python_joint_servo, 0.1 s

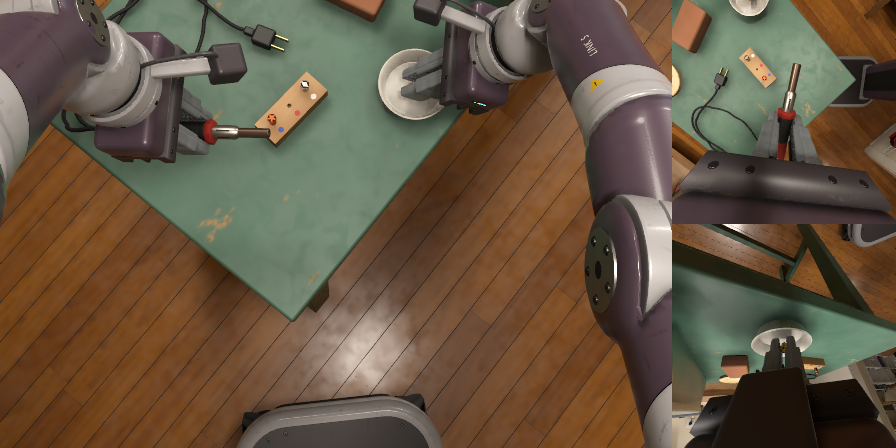R joints 6 79 26 25 -141 -53 -109, 611 -136 29, 10 49 -86, -98 20 0, 9. L joints -4 56 8 76 21 42 68, 549 96 143, -2 -24 -97, -98 18 -2, 19. Torso joints 874. Camera 339 -13 824, 16 -2 -99, -11 -99 0
right.servo_j([0.106, 1.376, 0.462, 0.436, -2.468, -0.929, -1.902])
right.gripper.move(0.009)
left.servo_j([-0.078, 0.978, 0.133, 1.327, 0.368, 0.736, 1.186])
left.gripper.move(0.019)
torso.move(0.874)

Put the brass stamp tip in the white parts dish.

right.servo_j([0.106, 1.398, 0.454, 0.426, -2.465, -0.923, -1.906])
right.gripper.move(0.000)
left.gripper.move(0.000)
